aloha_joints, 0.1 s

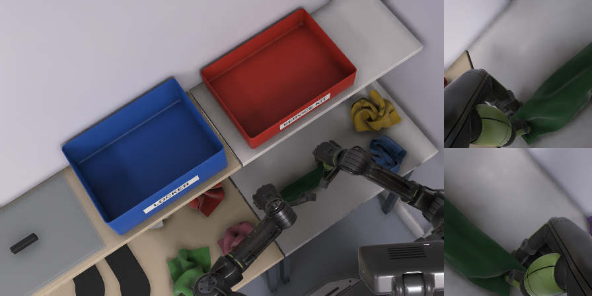R joints 18 24 -25 107 17 -80 23, 485 -178 24, -5 -1 -100, 99 13 -5, 0, tips 16 38 124, 22 53 126, 2 49 126, -13 47 122, -28 49 109. L joints 62 25 -90 101 28 -73 77, 477 27 23, -4 1 -100, -99 14 4, 0, tips 17 -39 125, 21 -54 127, 4 -53 127, -13 -47 121, -28 -49 110. Torso joints 427. Base. Camera -11 321 1932, 36 -13 -92, -55 -83 -10
[1.077, 0.437, -1.568, 1.764, 0.492, -1.276, 1.339, 0.00, 0.017, -0.039, 0.125, 0.021, -0.054, 0.127, 0.004, -0.053, 0.127, -0.013, -0.047, 0.121, -0.028, -0.049, 0.110, 0.316, 0.422, -0.437, 1.874, 0.301, -1.401, 0.397, 0.00, 0.016, 0.038, 0.124, 0.022, 0.053, 0.126, 0.002, 0.049, 0.126, -0.013, 0.047, 0.122, -0.028, 0.049, 0.109, 0.427, 0.000, 0.000, 0.000]

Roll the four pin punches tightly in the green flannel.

[1.098, 0.438, -1.581, 1.773, 0.506, -1.278, 1.350, 0.00, 0.021, -0.079, 0.104, 0.019, -0.030, 0.115, 0.005, -0.041, 0.120, -0.013, -0.047, 0.122, -0.028, -0.049, 0.110, 0.322, 0.424, -0.434, 1.883, 0.306, -1.415, 0.398, 0.00, 0.020, 0.075, 0.105, 0.018, 0.028, 0.114, 0.005, 0.039, 0.120, -0.013, 0.047, 0.122, -0.028, 0.049, 0.109, 0.426, 0.000, 0.000, 0.000]
